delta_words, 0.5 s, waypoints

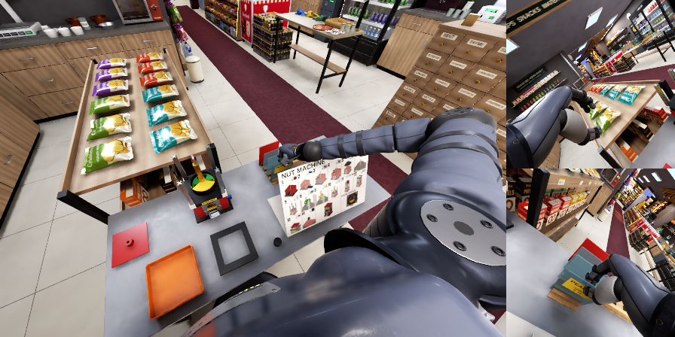R 139 599 500, -4 100 8, -44 -9 89, 0, tips 15 39 124, 23 53 125, 7 54 125, -10 40 61, -21 40 56. L -514 263 125, -1 82 57, 2 57 -82, 35, tips 15 -22 124, 24 -71 125, 7 -71 125, -10 -40 66, -22 -39 59. Base. Head -27 52. Camera 737, 0 79 61, 100 0 0

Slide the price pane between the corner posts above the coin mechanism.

R up 44t501508498i499495499m500496498r500501497l500501497 L close 1t500500500i500501500m500500500l501500500 B500500500
